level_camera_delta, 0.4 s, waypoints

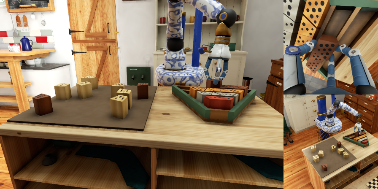R 311 184 761, -13 99 -10, 26 13 96, 41, tips 0 -48 147, 15 11 147, -15 11 148. Base. Camera 285, -1 30 95, 100 2 0

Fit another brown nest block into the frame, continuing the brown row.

R499509495507500498485t500520497i498489497m502488497 B500500500
